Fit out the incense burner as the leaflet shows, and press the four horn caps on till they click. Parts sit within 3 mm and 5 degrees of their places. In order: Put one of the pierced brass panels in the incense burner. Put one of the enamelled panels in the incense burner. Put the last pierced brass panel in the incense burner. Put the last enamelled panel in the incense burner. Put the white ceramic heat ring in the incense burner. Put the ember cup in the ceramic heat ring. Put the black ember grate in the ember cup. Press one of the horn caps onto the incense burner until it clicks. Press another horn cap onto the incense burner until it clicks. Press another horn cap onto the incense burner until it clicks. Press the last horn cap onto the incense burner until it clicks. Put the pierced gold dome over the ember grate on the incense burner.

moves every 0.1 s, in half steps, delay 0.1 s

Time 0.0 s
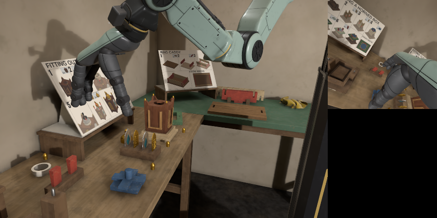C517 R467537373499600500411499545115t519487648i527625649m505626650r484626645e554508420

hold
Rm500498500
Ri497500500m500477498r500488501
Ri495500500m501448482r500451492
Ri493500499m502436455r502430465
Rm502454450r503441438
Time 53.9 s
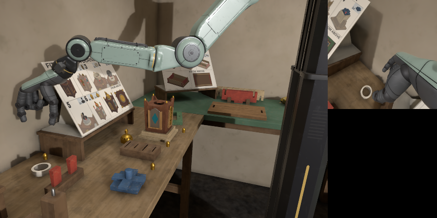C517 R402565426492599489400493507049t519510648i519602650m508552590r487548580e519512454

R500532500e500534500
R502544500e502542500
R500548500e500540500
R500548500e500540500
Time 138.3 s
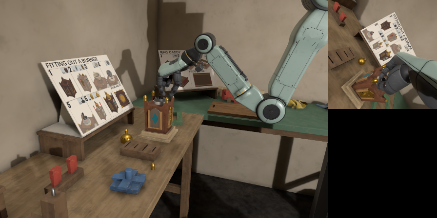C517 R505558497495594535401491510003t520540648i521572650m508552589r487548579e600563462

hold
hold
hold
R502486500t500498501i500502500
R502474498t500494501i499505500
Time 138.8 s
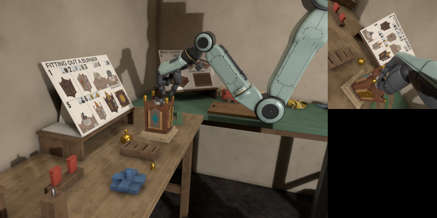C517 R505557497495594535401491510003t520540648i522572650m508552589r487548580e599562462

R498476486498500500500t500492500i499508499
R495486468496500500500i499506500
R488496445492500501500
R482508424488500499500
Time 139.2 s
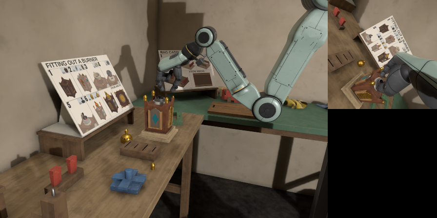C517 R505553493494594533401491510013t519533649i521579650m508552589r487548580e596561462

R480522412486500500500
R480534410486500502500
R483544413486500502500
R483550419486500502500
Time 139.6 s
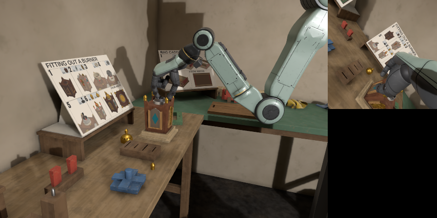C517 R501557474494597524401491511015t519532648i520580650m508552589r487548580e596562457

R486556425486500502500
R488560429484498502500
R491566433484498502500
R495574436484500502500
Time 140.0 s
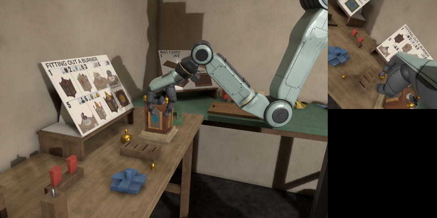C517 R498569456494599514401492511015t519532648i520580650m508552589r487548580e601563454

R495582440486500504500
R496584446486500504500
R495576456488500503500
R496566466492500501500
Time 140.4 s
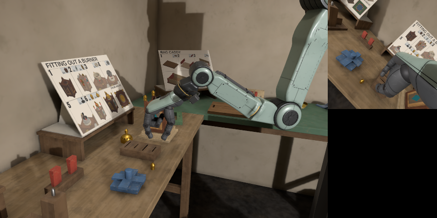C517 R496589441493600503401493512015t519532648i520580650m508552589r487548580e610565452

R495548476
R496532486498500502500
R497516494
hold
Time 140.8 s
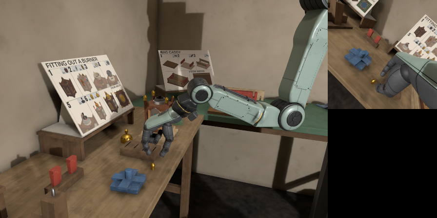C517 R495598437493600501401493513015t519532648i520580650m508552589r487548580e611565452

R500500500
hold
hold
hold
R494512499
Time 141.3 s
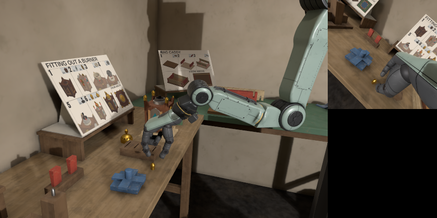C517 R495599436492600501401492513015t519532648i520580650m508552589r487548580e611565452

R489524495
R491530495
R496528496
R498524500
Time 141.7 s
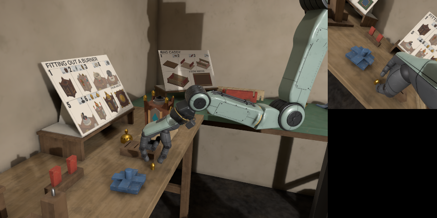C517 R494604436493600501401493513015t519532648i520580650m508552589r487548580e610565452

R500520500
R500514500
hold
R500502500
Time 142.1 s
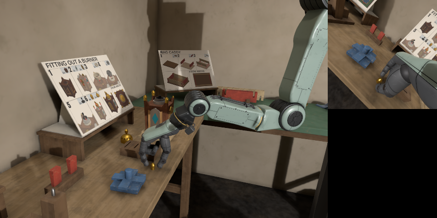C517 R493608435492600501401492513015t519532648i520580650m508552589r487548580e611565452

hold
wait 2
Rt500504500i500495500
Rt500505500i500494500
Rt500505500i501494500
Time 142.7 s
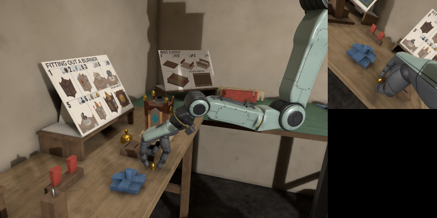C517 R493608435492600501401492513012t520534649i520577651m508552589r487548580e611565452

Rt500504500i501494500
Rt500504500i501494500
Rt500504500i501494500
Rt500501500i500496499
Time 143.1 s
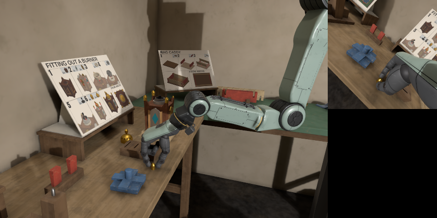C517 R493608435492600501401492513004t520538649i521571651m508552589r487548580e611565452

Rt500507498i501491497m500500498r500500498
Rt501513496i502486495m500499496r500500496
Rt502516495i503486495
R500494500t502517495i503484494m500500496r500500496
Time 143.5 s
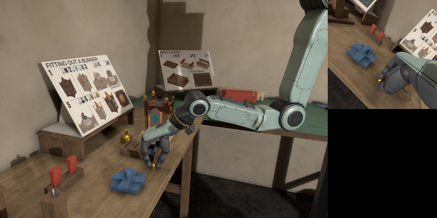C517 R493608435492600501401492513002t519539649i522569650m508552587r487549577e611565452

R500478500t502516495m500500496r500500497
R503460510m500500496r500500497
R509448523i502485495m500500496r500501497
R514440541
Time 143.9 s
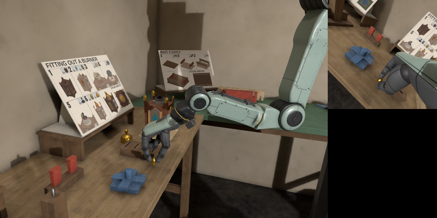C517 R494602437492600501401492513002t519539648i522569650m508552582r487549573e611565452

R520430558m500500496r500501497
R525426566
R525426566m500501497r500501497
R523428566
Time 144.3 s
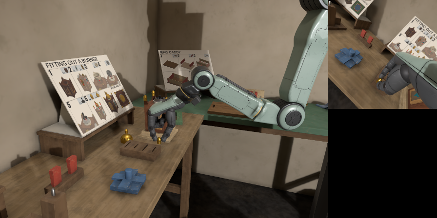C517 R499584451492600500401492513002t519540648i522569651m508552577r487550569e612565455

R520428570
R520432574t503515495m500501499r500501499
R522436574
R525438578
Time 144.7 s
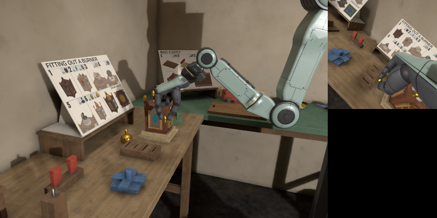C517 R504571465492600500401492513003t519540648i522569651m508554576r487551567e609565457

R525438580
R523442584
R523448586
R520456590
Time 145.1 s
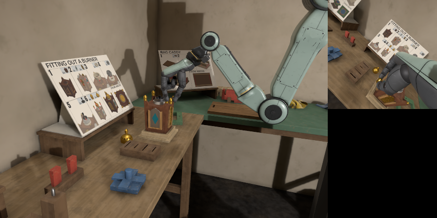C517 R509558483492600500401492513003t519540648i522569651m508554576r487551567e603563462

R516462595
R513474597
R511490597
R510508589
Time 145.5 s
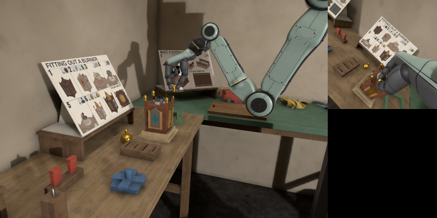C517 R512551504492600500401492512003t519540648i522569651m508554576r487551567e596560473

R508522574t504516496
R506528554
R502528536
R500522520
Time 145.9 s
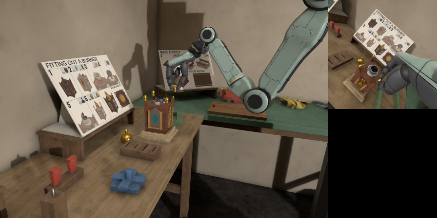C517 R514557519492600500401492512003t520540649i522569651m508554576r487551567e597559479

R499510506
R498504502
hold
R500502500
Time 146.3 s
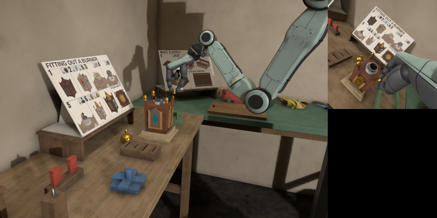C517 R513558520492600501401492513003t520540649i522569651m508554576r487551567e598559479

R500502500
hold
hold
hold
R496506500t504523492i504477491m500500501r500500501
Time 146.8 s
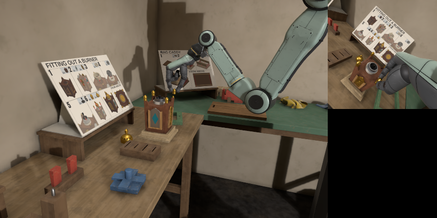C517 R513559520492600501401492513003t520540649i522569651m508554576r487551567e598559479

R494510501t505529488i505471487
R496510500t505530488i504470486
Rt505531488i503469486m500500499
R500502502r500500499
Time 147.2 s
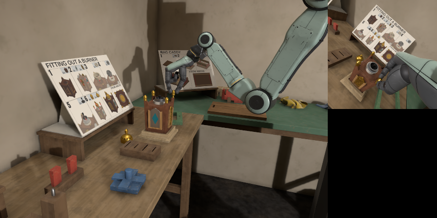C517 R512560521492600501401492513002t520541648i522569650m508554577r487551568e598559479

hold
R500502500
R500506500
R500508500
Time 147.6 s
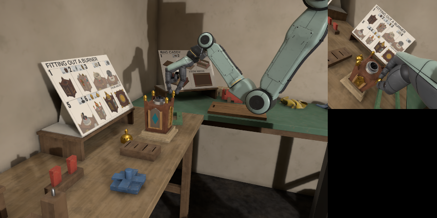C517 R512561521492600501401492513002t519540649i522568651m508554575r487551567e598559479

R500508502
R500510500
R500512500
R498512498
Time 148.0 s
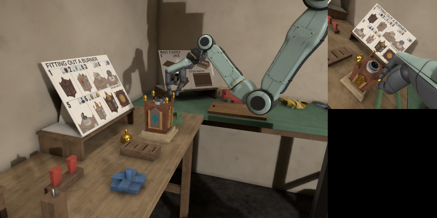C517 R512563521492600501401492513002t519540649i522568651m508554575r487551567e599560478

R498516498
Rt507531488i505470486
hold
hold
R500510500t503516495i502484494
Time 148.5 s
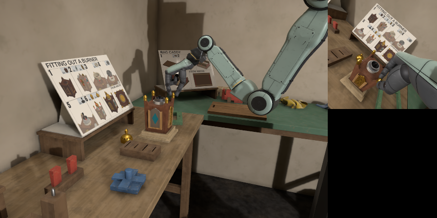C517 R512563521492600501401492513002t519540649i522568651m508554575r487551567e600560477

R500508500t499500500i500500501
R500504500t500499500i500501500
R500502500
R500500500t501500500i500500499
R500498502t500499500
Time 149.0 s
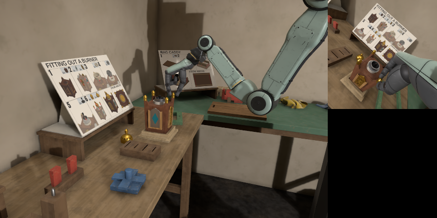C517 R512563521492600501401492513005t519538649i522571651m508554575r487551567e599560477

R500496502i500501500
R500494500i500501499
R500490500
R500488502t500501500m500500501r500500501
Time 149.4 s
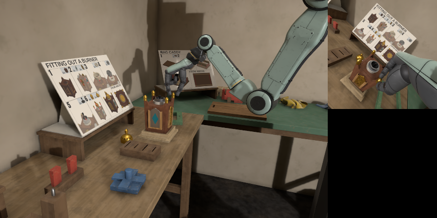C517 R512563521492600501401492513007t519537649i522571651m508554575r487551567e599560478

R500484500t500502500m500500502r500498506
R500480498t500503500m500499509r500497508
R502480498i499500500m500499506r500497508
R502484500m499499509r500499506
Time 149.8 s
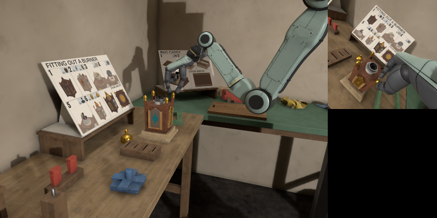C517 R512559521492600501401492513005t519539649i522572650m508553579r487549573e598559479

Rm499500506r500500504
Rm500500506
hold
Rr500500501
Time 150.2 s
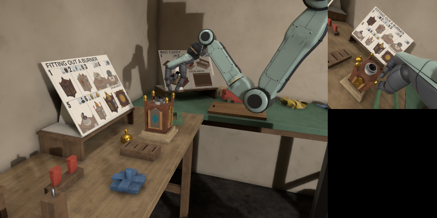C517 R513557521492600501401492513003t519540649i521572650m508552588r487548579e597559480

R500496500t501498500i500502500
R500484502t500495500i499505500
R498472500500502500500t500493500i499507500
R487474491500508500500t500495500
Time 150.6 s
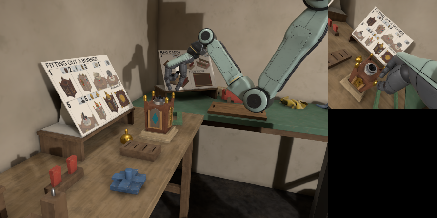C517 R513556521492600501401492513006t519538649i521574650m508552590r487548580e596558481

R472480483500516500500
R453482473500524500500
R438484467500530500500
R434490463500534500500
